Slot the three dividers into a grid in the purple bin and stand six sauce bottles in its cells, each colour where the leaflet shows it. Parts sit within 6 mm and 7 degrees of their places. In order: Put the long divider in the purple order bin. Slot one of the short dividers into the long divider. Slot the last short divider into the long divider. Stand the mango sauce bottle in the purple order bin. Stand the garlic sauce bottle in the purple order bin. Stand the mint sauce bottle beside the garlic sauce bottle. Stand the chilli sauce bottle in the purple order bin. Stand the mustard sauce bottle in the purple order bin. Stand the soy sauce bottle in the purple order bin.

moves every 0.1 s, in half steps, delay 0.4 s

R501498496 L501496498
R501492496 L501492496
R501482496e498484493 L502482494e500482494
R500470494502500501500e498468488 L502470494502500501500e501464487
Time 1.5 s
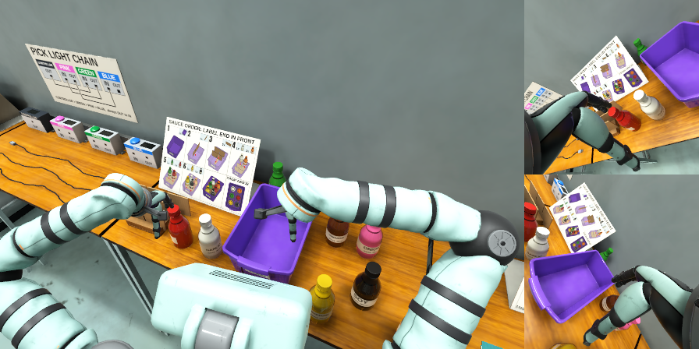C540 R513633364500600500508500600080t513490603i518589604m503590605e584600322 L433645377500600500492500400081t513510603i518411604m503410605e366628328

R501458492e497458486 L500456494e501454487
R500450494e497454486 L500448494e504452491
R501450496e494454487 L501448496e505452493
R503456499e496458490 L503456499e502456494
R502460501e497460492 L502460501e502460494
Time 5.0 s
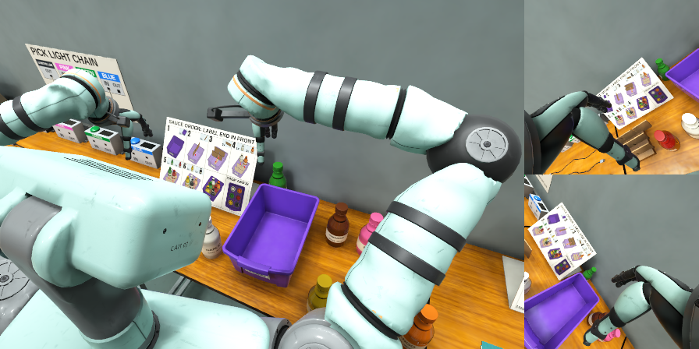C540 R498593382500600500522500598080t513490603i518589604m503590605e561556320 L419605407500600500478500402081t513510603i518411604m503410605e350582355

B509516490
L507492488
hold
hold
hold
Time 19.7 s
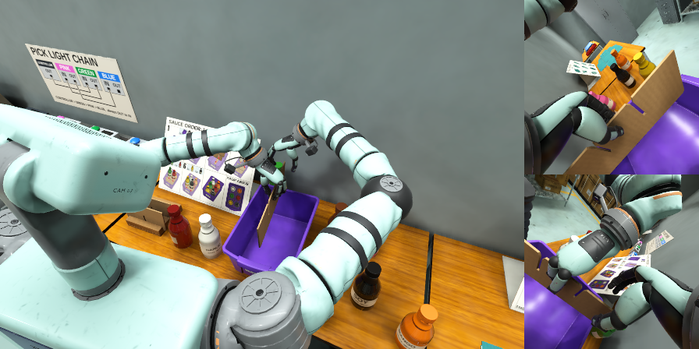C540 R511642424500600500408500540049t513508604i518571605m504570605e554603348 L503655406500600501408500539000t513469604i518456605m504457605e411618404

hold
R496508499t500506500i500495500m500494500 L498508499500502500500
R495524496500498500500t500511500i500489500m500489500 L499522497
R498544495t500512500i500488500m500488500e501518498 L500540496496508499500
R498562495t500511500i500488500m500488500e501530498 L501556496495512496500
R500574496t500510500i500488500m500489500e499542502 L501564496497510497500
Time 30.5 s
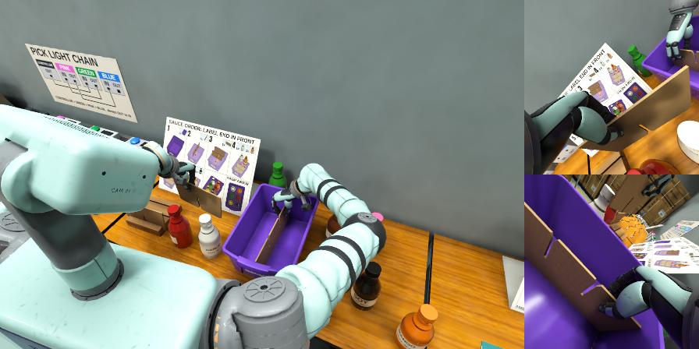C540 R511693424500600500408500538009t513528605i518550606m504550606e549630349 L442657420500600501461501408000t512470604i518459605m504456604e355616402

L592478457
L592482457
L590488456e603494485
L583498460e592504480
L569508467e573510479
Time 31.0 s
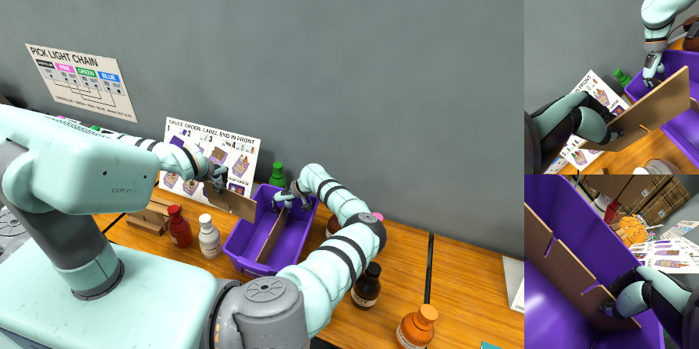C540 R511693424500600500408500538009t513528605i518550606m504550606e549630349 L469651409500600501462501408000t512470604i518459605m504456604e385610409

L544516476e547518484
L522520487
L507518494t504488496i500503499
L498508499
L496502499
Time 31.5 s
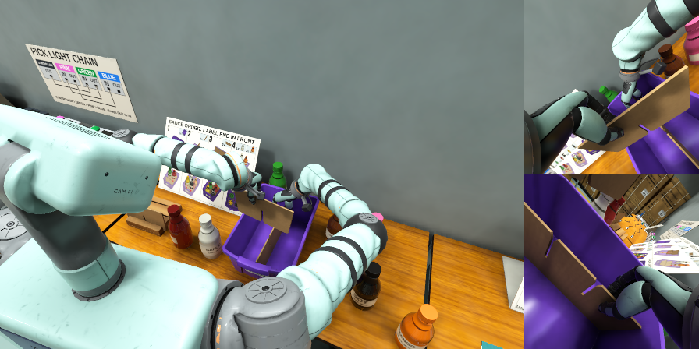C540 R511693423500600500408500538009t513528605i518550606m504550606e549630349 L492651399500600501461501408000t512470604i518459605m504456604e411608405

hold
L499498497
hold
hold
hold
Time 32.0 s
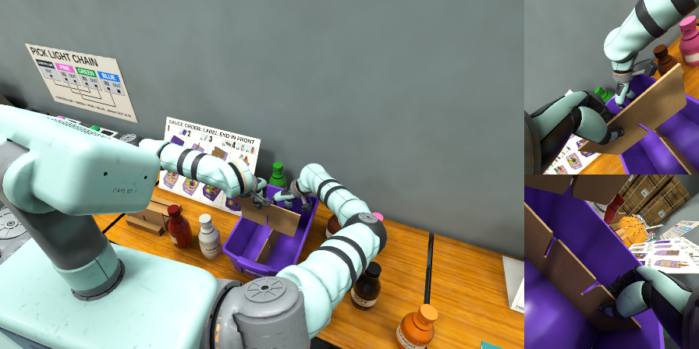C540 R511693424500600500408500538009t513528605i518550606m504550606e549630349 L494655398501600501461501408000t514470604i518458605m504456604e414611403

L494496500
L491496501
hold
hold
L496498499
L496508499501498498500
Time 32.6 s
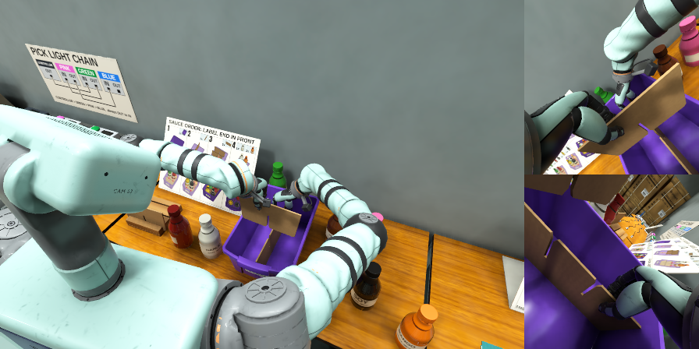C540 R511693423500600500408500538009t513528605i518550606m504550606e549630348 L494655398501600501461501408000t514469604i518458606m504456604e414611403

L496522499501496496500
L496538499502494494500
L494550500504492491500
L494546498503494493500
L496540499
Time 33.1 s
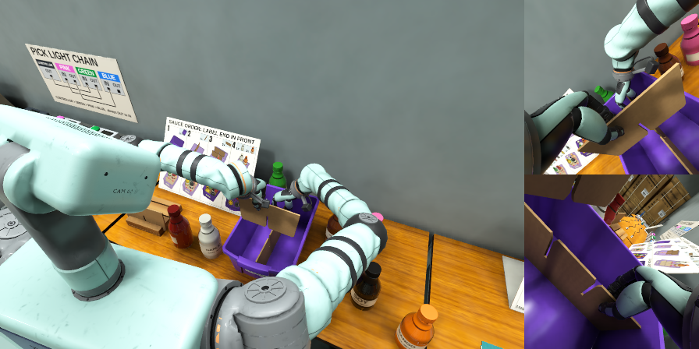C540 R511693423500600500408500538009t513528605i518550606m504550606e549630349 L493657398502600502462502407000t514469604i518458606m504456604e413612403

L496536499
L497536497
L496536499
L496536499
L498536499
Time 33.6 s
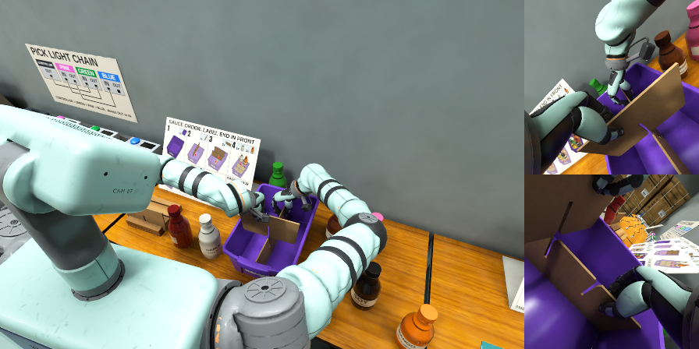C540 R511693423500600500408500538009t513528605i518550606m504550606e549630349 L493670398506600503467505406000t514469604i518458606m504456604e413620403

L498536499
L497536497
L497534497
L496536499
L496534499
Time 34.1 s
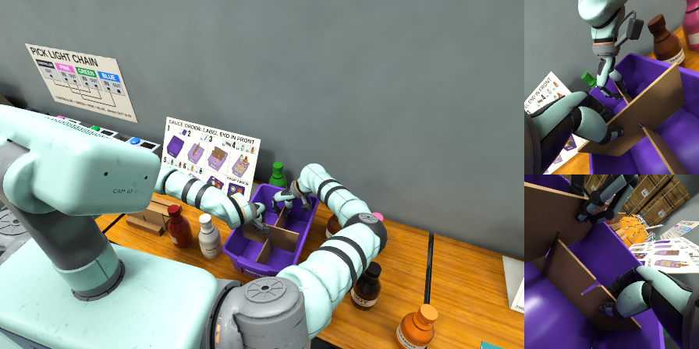C540 R511693423500600500408500538009t513528605i518550606m504550606e549630349 L493681398506600503467505406000t514469604i518458606m504456604e413627401

L497528497
L498522499
L498512499
Lt501488496i499505498
hold
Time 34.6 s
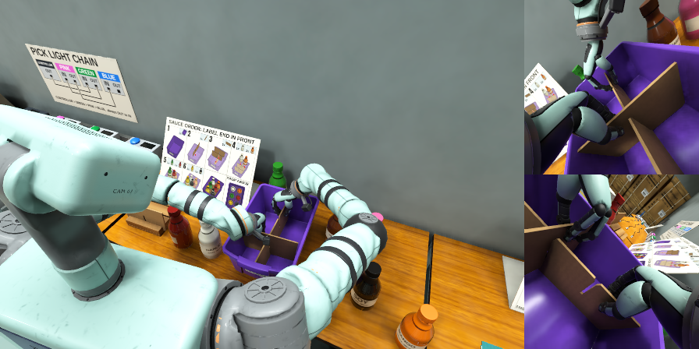C540 R511693423500600500408500538009t513528605i518550606m504550606e549630349 L493691398506600503467505406000t514469604i518458606m504456604e412634399

hold
R496494499t500495500i500505500m500505500 L496494499t501494498i500502499m500502499
R496492499t500489500i500510500m500511500 Lt501500500i500499500m500500501
Rt500484500i500515500m500514500 Lt501501500m500499500
R499494497t500482500i500518500m500516500 Lt501501500i500497501m500498500
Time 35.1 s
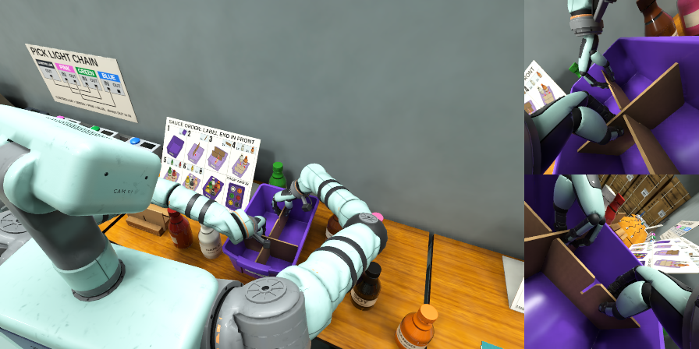C540 R511693423500600500408500538009t513528605i518550606m504550606e549630349 L493694398506600504467505406000t514469604i518458605m504456604e413636399

R499484497t500484500i500515500m500515500 Lt500501500i500496501m500497500
R499470497 L496494499t500502500i500495501m500496500
R504448491500506500500 L496484499t500508500i500486501m500491501
R510430480500512500500 L496470499t499512500i500486500m500487501
R530432458500520500500 L493446502t499509500i500485500
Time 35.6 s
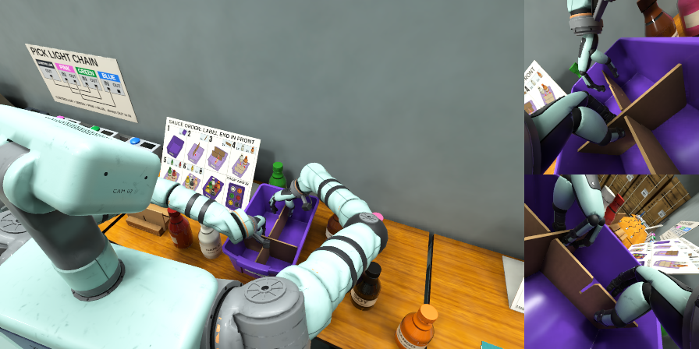C540 R511692423500600500408500538043t513512605i518568606m503567606e549629348 L493693398506600504467505406004t514472605i518457606m504455604e413636399

R547442435500526500500 L484428507t499504500i500491499m500493500e486458518
R558456420500530500500 L458432518i500495499e459454527
R562468415499532502500 L430446535
R562478415497532501500 L411466544499500502500
R561482417497534501500e532456403 L403482550497502503500
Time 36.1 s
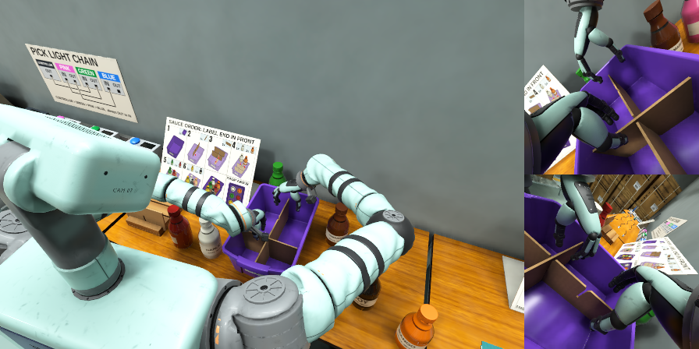C540 R516677417500600501413500549058t513504605i518574606m503574606e558621342 L492685399506600504467505406028t513482605i518442606m504441605e412632400

R564486416498536499500 L402496552
R564488414498536499500 L402502552
R564488414497536501500 L404506548499500502500
R566486414497536501500 L404506546499502504500
R564488414498536499500 L404506548
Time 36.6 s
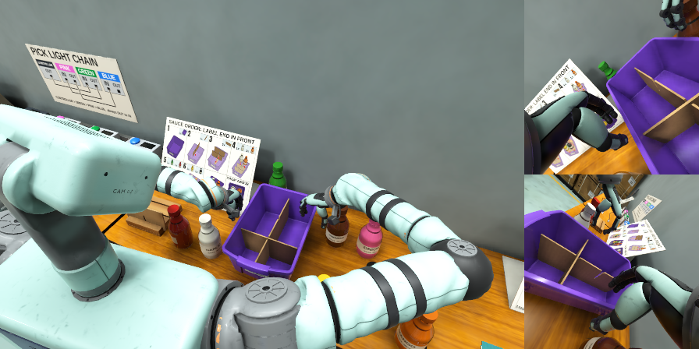C540 R534670394500600501433499574058t513504605i518574606m503574606e572608314 L471675410506600503466504406030t513482605i518439605m504440605e391623407

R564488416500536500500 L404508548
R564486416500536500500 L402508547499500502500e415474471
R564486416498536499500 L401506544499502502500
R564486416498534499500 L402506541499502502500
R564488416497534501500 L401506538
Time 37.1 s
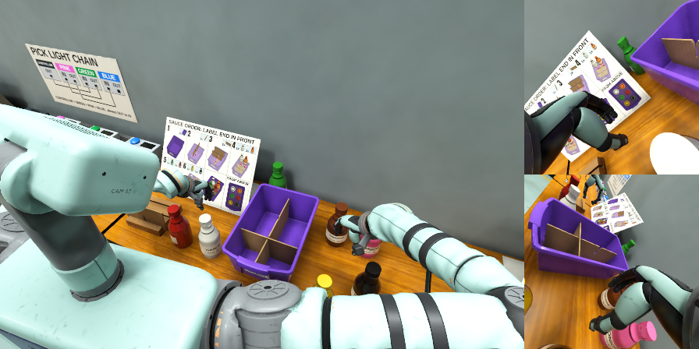C540 R553667371500600501462500592058t513504605i518574606m503574606e572595286 L445677423504600501464503407030t513482605i518439605m504440605e363621404

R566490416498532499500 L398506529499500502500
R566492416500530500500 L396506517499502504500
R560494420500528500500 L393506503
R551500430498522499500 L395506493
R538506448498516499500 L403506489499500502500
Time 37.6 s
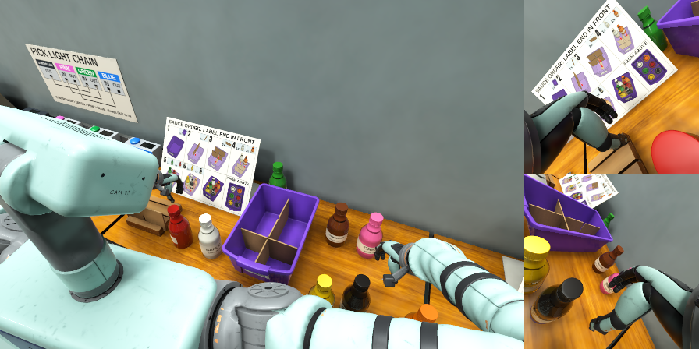C540 R571664348500600500495500600058t513504605i518574606m503574606e562581267 L418679435503600501463502407030t513482605i518439605m504440605e341614394

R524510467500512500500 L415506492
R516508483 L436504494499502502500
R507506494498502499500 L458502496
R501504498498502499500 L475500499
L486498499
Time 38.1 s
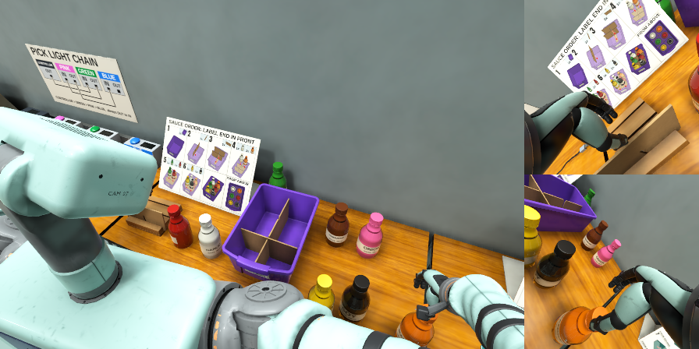C540 R585665330500600500516500599058t513504605i518574606m503574606e554578257 L390682435501600500462501407030t513482605i518439605m504440605e326606378

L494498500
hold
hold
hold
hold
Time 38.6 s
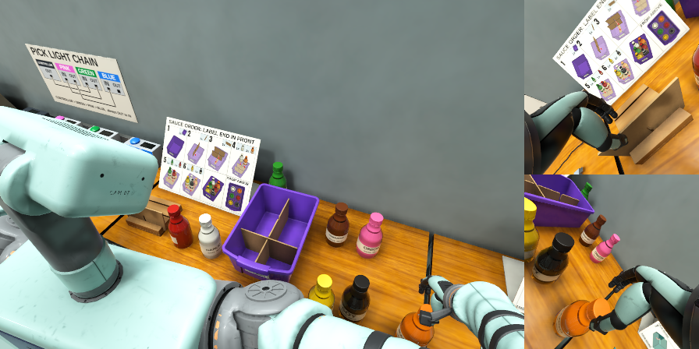C540 R586667329500600500519500598058t513504605i518574606m503574606e554578256 L381683434501600500461500408030t513482605i518439605m504440605e322602372

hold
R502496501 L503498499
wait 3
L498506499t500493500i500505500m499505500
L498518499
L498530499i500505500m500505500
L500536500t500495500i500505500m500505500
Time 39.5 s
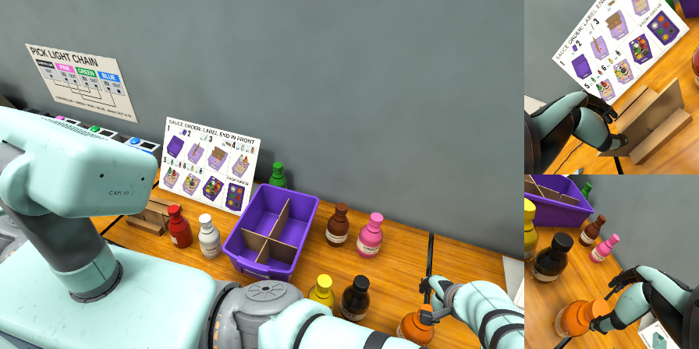C540 R586667329500600500519500598058t513504605i518574606m503574606e555578256 L382683434501600500461500408030t513482605i518439605m504440605e322602373

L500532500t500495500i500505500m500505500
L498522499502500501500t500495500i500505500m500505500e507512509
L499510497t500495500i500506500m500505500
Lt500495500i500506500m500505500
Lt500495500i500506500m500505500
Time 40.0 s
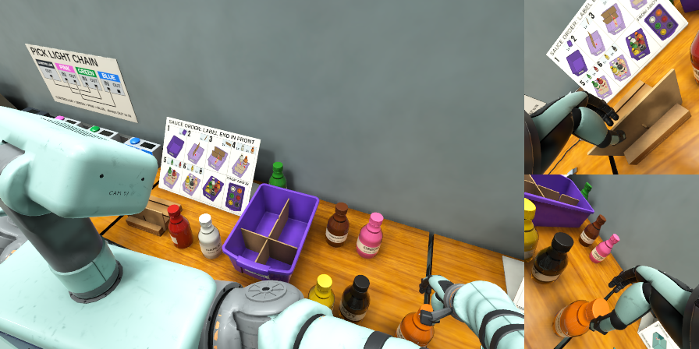C540 R586667329500600500519500598058t513504605i518574606m503574606e555578256 L382689434501600500461500408018t513475605i518445605m503445605e323606374

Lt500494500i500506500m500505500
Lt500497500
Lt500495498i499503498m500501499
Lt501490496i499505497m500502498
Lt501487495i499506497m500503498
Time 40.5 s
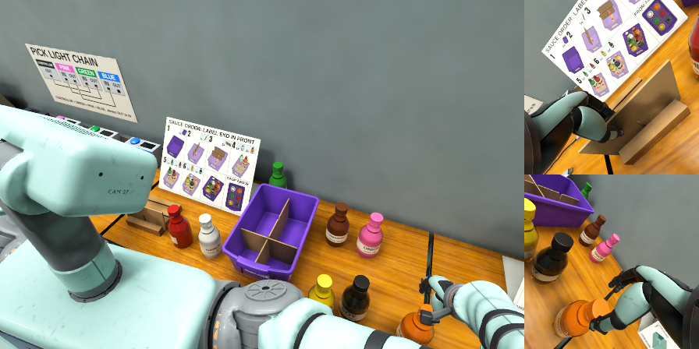C540 R586667329500600500519500598058t513504605i518574606m503574606e555578257 L381693434500600500461500408003t513468605i518453606m503453605e323608375

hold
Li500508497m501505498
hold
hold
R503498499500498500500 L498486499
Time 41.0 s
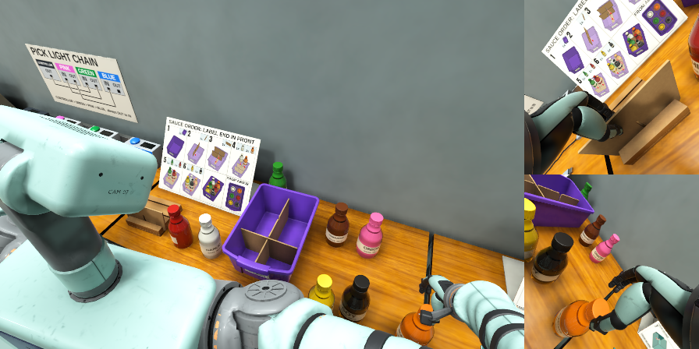C540 R586667329500600500519500598058t513504605i518574606m503574606e555578257 L381693434500600500461500408000t513467605i518454605m503454605e323608375

R505498498500494500500 L500472500
R509498495500490500500 L502456501
R509498495500490500500 L508444501
R508498497500492500500 L534440507
R505498498500494500500 L561442515
L582450522
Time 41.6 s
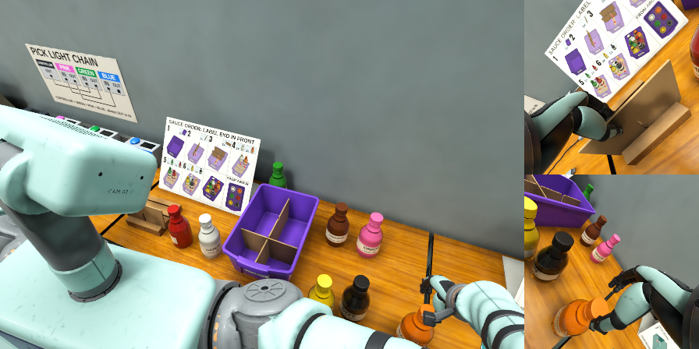C540 R587667329500600500516500599058t513504605i518574606m503574606e555579256 L382689434500600500461500408000t513467605i519455605m504454605e323606375

R502498501 L594458524
L598464524
L597468521
L600468508e567508559
L600468492
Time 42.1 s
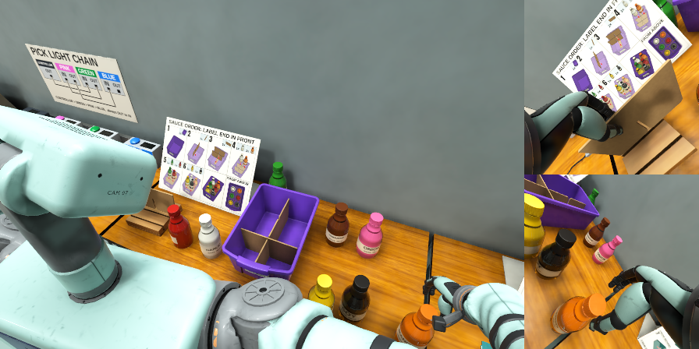C540 R589667328500600500510500599058t513504605i518574606m503574606e556581256 L397674438500600500461500408000t513467605i519455605m504454605e327603379

L598470481
L599466477
L598468474503500499500
L597470472
L598470470t502488496
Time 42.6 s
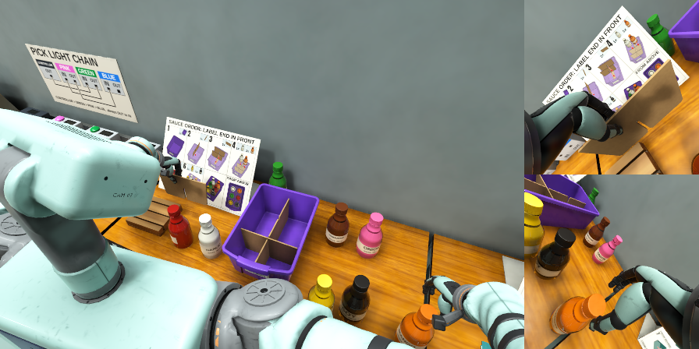C540 R589667328500600500510500599058t513504605i518574606m503574606e555582255 L424666441500600500461500408000t513467605i519455605m504454605e344607395

L596470469
L595470467
L595470467
L595470467
L595472467
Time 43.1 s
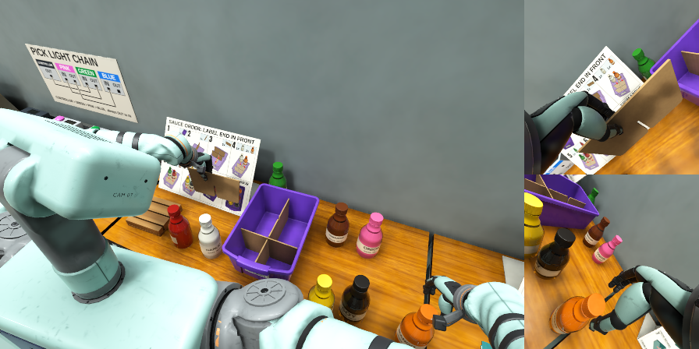C540 R589667328500600500510500599058t513504605i518574606m503574606e555582255 L453659434500600501462501408000t513467605i519455605m504454605e366606406

L595476467
L595480467
L588492468
L575504474
L550514483501500496500
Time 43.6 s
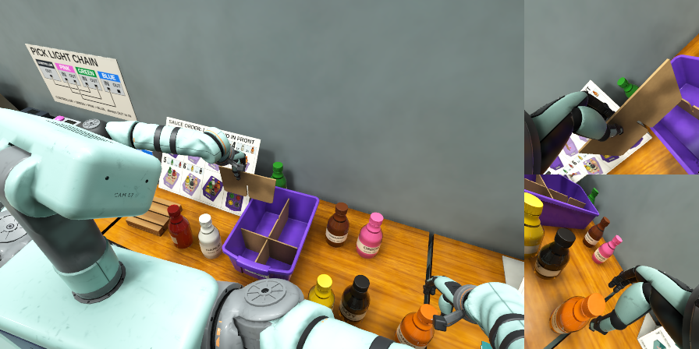C540 R589667328500600500510500599058t513504605i518574606m503574606e555582255 L480651425500600501462501408000t513467605i519455605m504454605e393602408

L525520491
L509518495
L499508497
L496502499
hold
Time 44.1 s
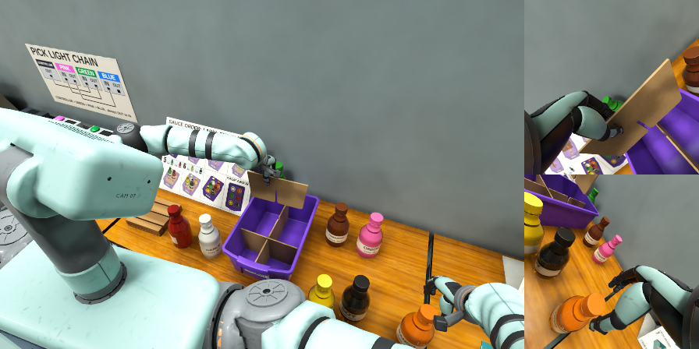C540 R590667328500600500510500599058t513504605i518574606m503574606e555582255 L501653419500600501462501408000t513467605i519455605m504454605e415602403

hold
hold
hold
R494496498
L494498500
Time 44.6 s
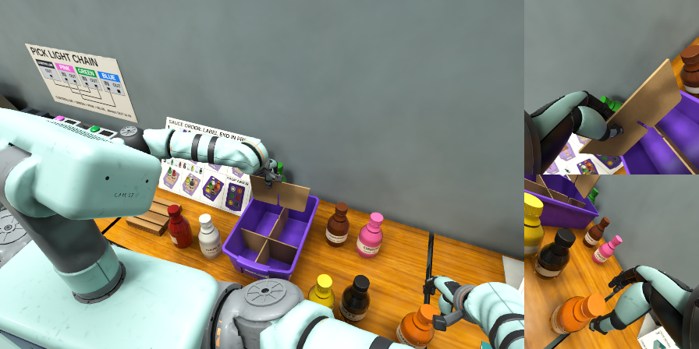C540 R589667328500600500510500599058t513504605i518574606m503574606e555582255 L502655418501600501462502408000t513467605i519455605m504454605e417604402

hold
hold
L497496497
hold
R496500499t500504500i500496500m500495500 L496502499
R496506499 L496514499
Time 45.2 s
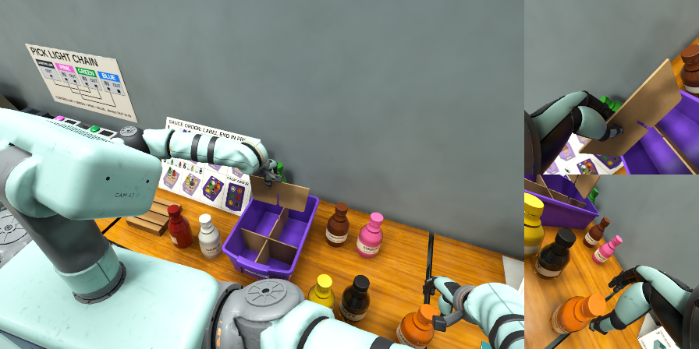C540 R589667328500600500510500599058t513504605i518574606m503574606e555582255 L501655418501600501462502408000t513467605i519455605m504454605e417605402

R494518498503498499500m500495500 L499530497504500500500
R494528498t500503500i500496500m500495500 L500544496507502498500
R496528500500500500500t500503500i500496500m500495500 L500548494507502498500
R496522500t500503500i500496500m500495500 L498544495
R496512499t500503500i500495500m500494500 L496538499
Rt500504500i500495500m500494500 L496536499
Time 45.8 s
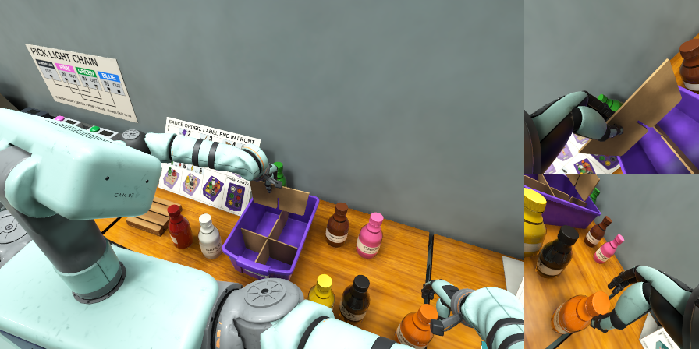C540 R589670328500600501510499600050t513507605i518570606m503569606e556583255 L501660418501600504461504408000t513467605i519455605m504454605e417607402

Rt500504500i500494500m500494500 L496536499
Rt500504500i500494500m500494500 L496536499
Rt500505500i500494500m500494500 L497536497
Rt500505500i500496500m500499500 L496536499
Rt500506499i500495499m500497499 L498534499
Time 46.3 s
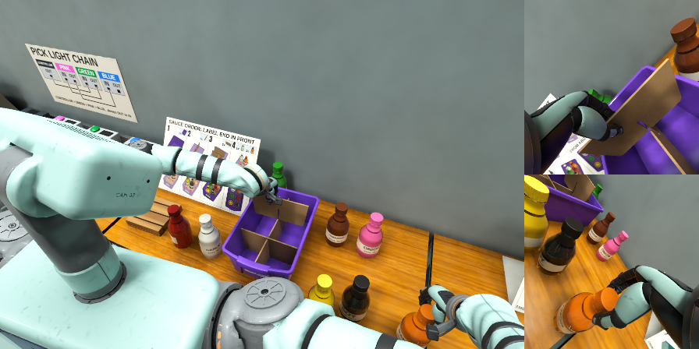C540 R589675328500600500510500600038t513511605i518563606m504561606e558585257 L502673418501600506461506408000t513467605i519455605m504454605e418614402

Rt501517496i500489497m500494497 L499534497
Rt502527492i499482494m500490496 L496534499
Rt503530491i499480493m500489496 L496536499
Rt503530490i499479493m501488496 L496532499e507516492
L496526499501500498500
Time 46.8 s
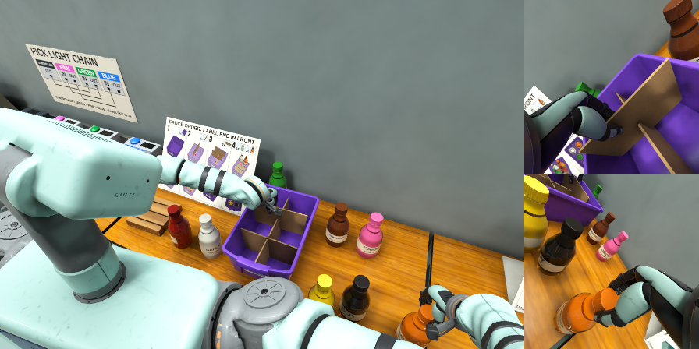C540 R589675328500600500510500600031t513514605i518559606m503558606e558585257 L502684418501600506461506408000t513467605i519455605m504454605e419621400

Rt503530490 L497516497
hold
L496498499
hold
hold
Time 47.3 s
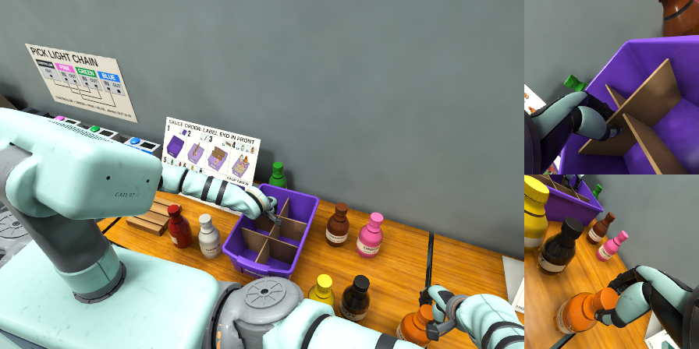C540 R589675328500600500510500600028t513516604i519558606m504556605e558585257 L502693418502600506461506408000t513467605i519455605m504454605e420627399

R496484499 Lt501494498i499504499m500502499
R495472502 L498494499t499500500i500501500m500501500
R490464526500498500500 Lt500501500i500499500m500499500
R484458556 Lt500502500i500498500m500498500
R480456578500496500500 Lt500502500i500497500m500497500
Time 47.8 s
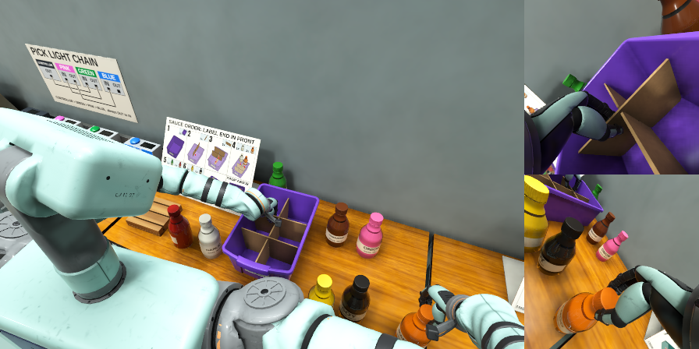C540 R589675328500600500510500600028t513516605i519558606m504556606e558585257 L502694418502600506461506408000t513467605i519455605m504454605e420627398

R476456592 L496494500t500502500i500497500m500497500
R475456596503496499500 L496486499t500508500i500492500m500492500
R471456594503494499500 L496472499t500512500i500488500m500487500
R459454587503494499500 L497450497500504500500t500516500i499484500m500484500
R447454580502496501500 L491430494500510500500t500518499i499482499m500482499
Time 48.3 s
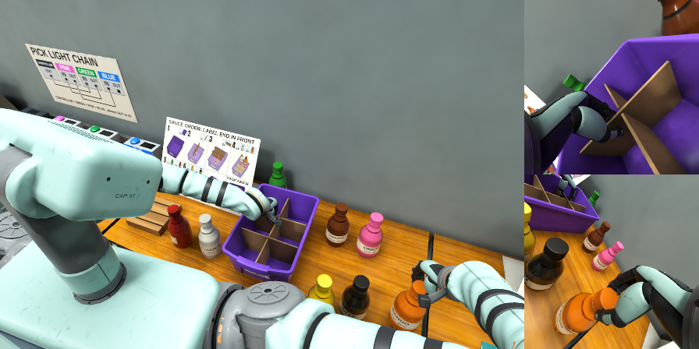C540 R586666341500600500507500600028t513516605i519558606m504556606e559582262 L502693418502600506461506408005t513469605i519452606m504452606e420627398

R437454576500496500500 L478416491497520501500t500516499i499485499m500485499
R432454574501494498500 L461414489497530501500e448442529
R429454571503494499500 L443428486497534501500i500495500
R427454570502494501500 L428450480497534501500
R428454568502494501500 L422470475497536503500
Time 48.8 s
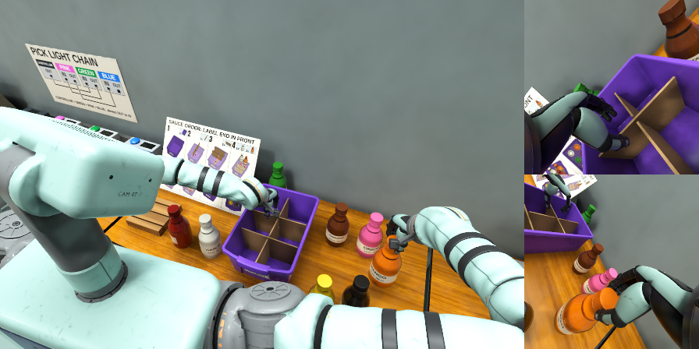C540 R576656366500600500502500600028t513516605i519558606m504556606e566586273 L501681417502600506456506411043t513488605i518433606m504432605e417622401

R429454566502494501500t504530490i498479492 L418486474497536503500
R427454566500494500500e505508579 L415494475497534503500
R427454566500494500500 L413496474497534503500
R427456566503494499500 L412498474497534503500
R425458565503494499500 L412498474497534503500
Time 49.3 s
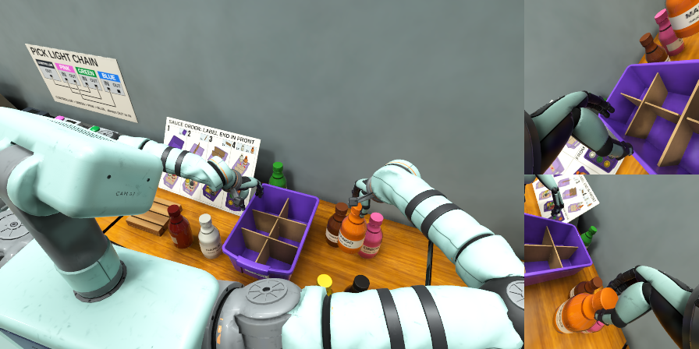C540 R557645386500600501497499600028t513516605i519558606m504556606e571593289 L484667413502600503429504429058t513495604i518425605m504425605e396610408

R423460564 L420498475497530503500
R423466564502496501500 L429500478497524503500
R431478559502496501500 L446500483499518502500
R441490552503496499500 L462498487499512502500
R459504533 L478498491497506501500
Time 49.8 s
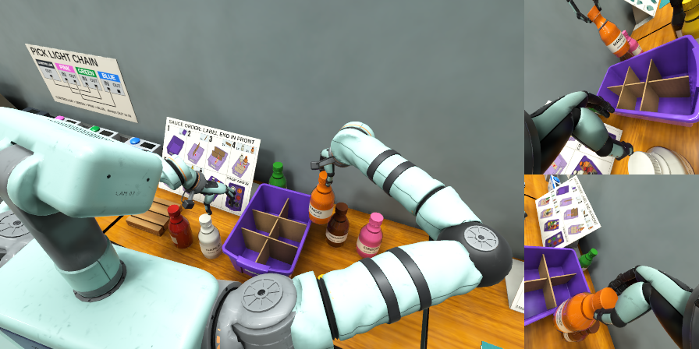C540 R537635405501600501491499600028t514516605i518558606m504556606e571595312 L461666406501600501411502455058t513496604i518425605m504425605e370609407

R478516517502498501500 L490498494
R491514505 L498498495499502502500
R499506497 L500498496
R500500496
hold
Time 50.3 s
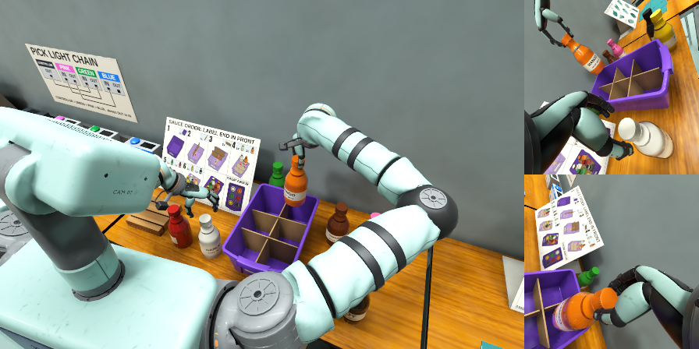C540 R522634419501600501488499599028t515516605i518558605m504556606e564595332 L450667403501600500406500466058t513496604i518425605m504425605e356607402

hold
Rt501531490
hold
R500494496
R500494494 L501498496
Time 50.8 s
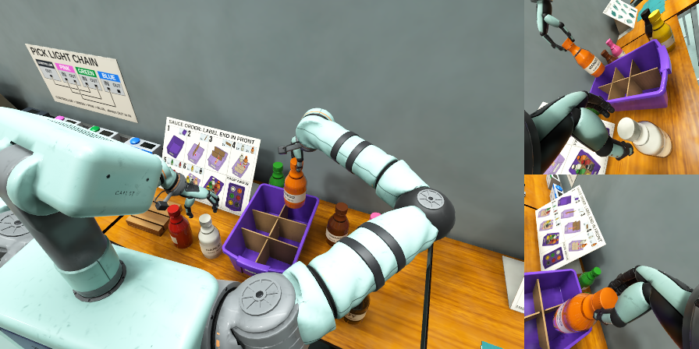C540 R521636420500600502488498599028t515516605i518558605m504556606e563597333 L450667403500600500406500467058t513496604i518425605m504425605e356606402

hold
R499492497
L497496497
hold
R497498497 L499500497t500493500i500505500m500505500
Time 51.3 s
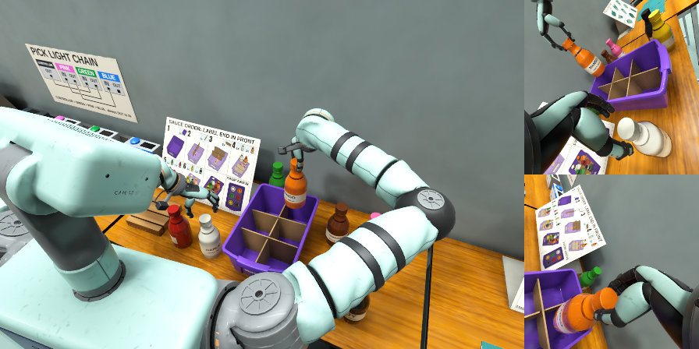C540 R522636420500600502488498599028t514516605i518558605m504556606e563597333 L451667403500600500406500467058t513496604i518425605m504425605e356606402

R499508497 L500508496501500498500
R504524501 L500518494i500505500m500505500
R508542507 L501530492t500495500i500505500m500505500
R508556507 L500530494t500496500i500505500m500505500
R503566503 L500522496t499496500i500505500
